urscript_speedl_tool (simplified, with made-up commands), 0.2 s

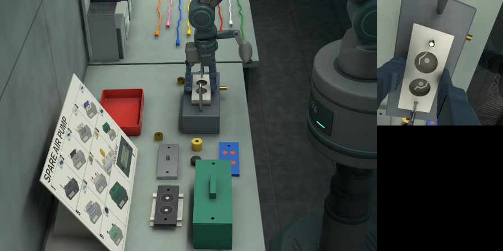R 41 1050 1583, 9 100 0, 99 -9 -4, 55. Camera 1146, -1 60 80, 100 2 0

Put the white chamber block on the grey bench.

speedl(in_tool([0.000, 0.014, -0.127, 0.00, 0.00, 0.00]), a=5)
rq_move(126)
